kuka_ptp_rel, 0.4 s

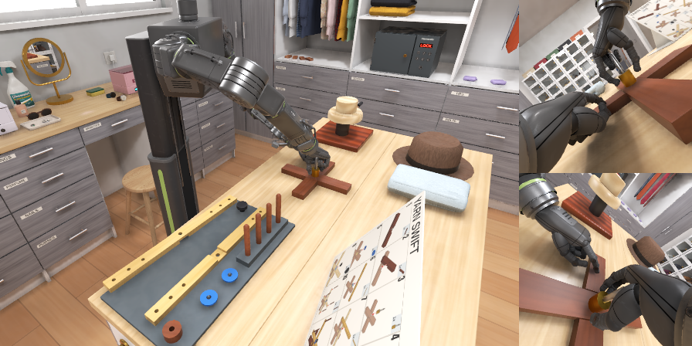R joints 91 38 -133 97 42 -16 56, 517 -134 46, 0 0 -100, 73 68 0, 36, tips 13 15 104, 20 63 106, 5 64 105, -8 35 54, -18 34 49. L joints 16 17 -54 88 -20 -26 55, 505 -37 -2, 38 -32 -86, -80 36 -49, 0, tips 28 -66 79, 24 -92 102, 4 -33 54, -8 -32 49, -18 -32 46. Torso joints 838. Base. Camera 499 -1090 629, -16 83 -54, 98 18 -1

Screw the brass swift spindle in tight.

R: PTP_REL {A1 -0.21, A2 0.18, A3 0.34, A4 0.03, A5 0.14, A6 -0.17, A7 -0.55}
R: GRIP(32.4)
R: SET_thumb({thumb_x 0.7, thumb_y 3.8, thumb_z 0.0})
R: SET_index({index_x 0.0, index_y -4.1, index_z 0.0})
R: SET_middle({middle_x 0.0, middle_y -2.5, middle_z 0.1})
R: SET_ring({ring_x 0.0, ring_y -1.0, ring_z 0.9})
R: SET_little({little_x 0.9, little_y -1.2, little_z 1.2})
L: PTP_REL {A1 -0.04, A2 -0.01, A3 0.03, A4 -0.02, A5 -0.06, A6 0.04, A7 0.01}
